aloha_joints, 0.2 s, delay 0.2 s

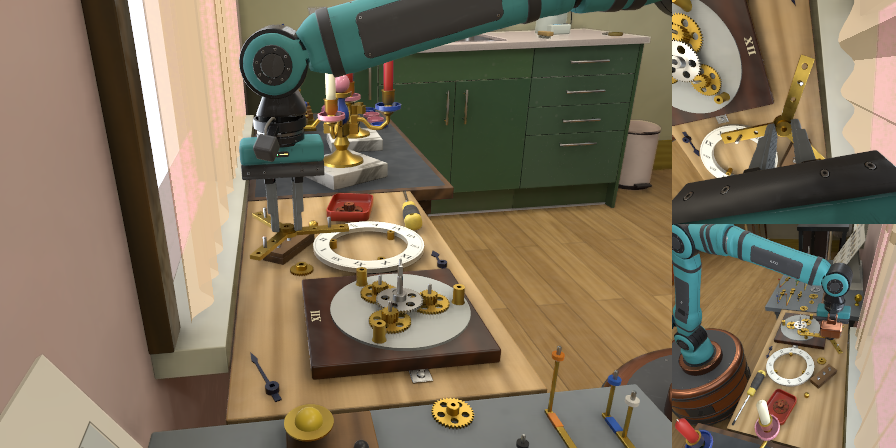R joints -15 18 86 0 75 84, 812 203 108, 0 0 -100, 93 36 0, 21. Camera 548 897 417, 24 -89 -39, -97 -25 -3
[-0.265, 0.322, 1.500, -0.004, 1.311, 1.466, 0.19]

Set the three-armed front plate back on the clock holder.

[-0.342, 0.189, 1.644, -0.003, 1.303, 1.543, 0.00]
